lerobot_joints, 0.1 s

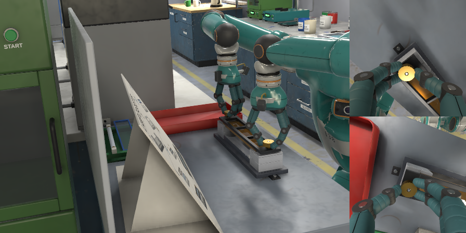R joints 127 105 -80 141 111 -87 -28, 337 -277 909, 0 1 -100, -3 100 1, 18, tips 0 -18 145, 12 17 146, -12 18 146. L joints 131 42 -79 105 -75 88 30, 427 -20 908, 1 1 -100, 48 -88 0, 18, tips 0 18 145, 12 -17 146, -12 -17 146. Torso joints 351. Base. Camera 1182 712 1334, -52 -79 -32, -83 56 -6
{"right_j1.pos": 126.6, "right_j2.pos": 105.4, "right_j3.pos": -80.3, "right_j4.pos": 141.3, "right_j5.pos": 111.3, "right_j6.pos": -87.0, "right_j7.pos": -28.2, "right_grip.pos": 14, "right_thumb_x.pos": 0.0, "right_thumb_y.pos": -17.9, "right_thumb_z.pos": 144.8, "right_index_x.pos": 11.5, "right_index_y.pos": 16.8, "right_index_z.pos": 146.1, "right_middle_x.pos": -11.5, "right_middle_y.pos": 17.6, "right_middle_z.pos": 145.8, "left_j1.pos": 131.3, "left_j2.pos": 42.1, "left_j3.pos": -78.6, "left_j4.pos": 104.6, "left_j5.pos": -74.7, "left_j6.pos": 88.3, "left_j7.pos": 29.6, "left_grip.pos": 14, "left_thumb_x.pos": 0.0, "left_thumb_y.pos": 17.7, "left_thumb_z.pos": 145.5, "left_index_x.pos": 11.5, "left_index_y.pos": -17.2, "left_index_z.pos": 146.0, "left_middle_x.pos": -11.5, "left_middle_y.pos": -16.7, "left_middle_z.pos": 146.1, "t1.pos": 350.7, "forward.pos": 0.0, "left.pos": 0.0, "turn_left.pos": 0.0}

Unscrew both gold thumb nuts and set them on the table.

{"right_j1.pos": 124.5, "right_j2.pos": 105.1, "right_j3.pos": -78.0, "right_j4.pos": 141.2, "right_j5.pos": 111.0, "right_j6.pos": -87.2, "right_j7.pos": -58.4, "right_grip.pos": 2, "right_thumb_x.pos": 0.0, "right_thumb_y.pos": -3.4, "right_thumb_z.pos": 139.1, "right_index_x.pos": 11.5, "right_index_y.pos": 6.4, "right_index_z.pos": 142.8, "right_middle_x.pos": -11.5, "right_middle_y.pos": 7.5, "right_middle_z.pos": 142.0, "left_j1.pos": 132.9, "left_j2.pos": 42.6, "left_j3.pos": -80.6, "left_j4.pos": 104.7, "left_j5.pos": -73.6, "left_j6.pos": 86.8, "left_j7.pos": 58.4, "left_grip.pos": 2, "left_thumb_x.pos": 0.0, "left_thumb_y.pos": 3.7, "left_thumb_z.pos": 139.5, "left_index_x.pos": 11.5, "left_index_y.pos": -9.2, "left_index_z.pos": 143.0, "left_middle_x.pos": -11.5, "left_middle_y.pos": -6.7, "left_middle_z.pos": 142.7, "t1.pos": 350.7, "forward.pos": -0.2, "left.pos": 0.0, "turn_left.pos": 0.0}
